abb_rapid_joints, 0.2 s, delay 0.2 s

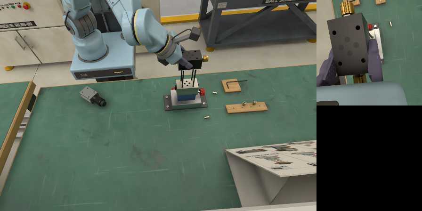R joints -44 24 -9 102 50 50 69, 444 430 237, 0 69 -72, 100 0 0, 46. Torso joints 473. Base. Camera 873 330 654, -56 -1 -83, 6 100 -5
MoveAbsJ [-44.4,24.4,-9.0,102.3,49.8,49.6,69.4], vmax, fine, tool0;
g_MoveTo 45.7;
Set_torso [472.8];
Set_base [0.0,0.0,0.0];

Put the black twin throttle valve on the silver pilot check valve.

MoveAbsJ [-43.5,25.3,-8.4,102.7,51.4,49.4,67.5], vmax, fine, tool0;
g_MoveTo 35.8;
